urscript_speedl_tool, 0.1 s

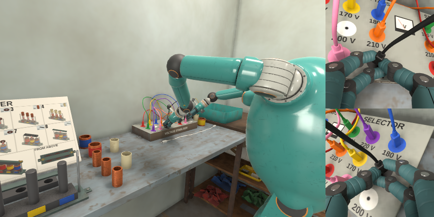R 193 338 1316, -74 68 3, 27 25 93, 0, tips 0 -7 143, 12 12 147, -12 -5 141. L 52 342 1114, -35 67 65, 71 -26 65, 0, tips 0 7 143, 12 -12 145, -12 5 141. Base. Camera 411, 1 21 98, 100 -5 0

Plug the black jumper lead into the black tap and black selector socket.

speedl(in_tool([-0.008, 0.004, 0.008, 0.00, 0.01, -0.04]), a=5) # right
rq_move(255) # right
set_thumb([0.000, 0.013, -0.018]) # right
set_index([0.000, 0.015, 0.020]) # right
set_middle([0.000, 0.000, 0.000]) # right
speedl(in_tool([-0.011, -0.003, 0.007, 0.00, 0.00, 0.00]), a=5) # left
rq_move(255) # left
set_thumb([0.000, 0.000, 0.000]) # left
set_index([0.000, 0.000, 0.000]) # left
set_middle([0.000, 0.000, 0.000]) # left
set_base([0.000, 0.000, 0.00])
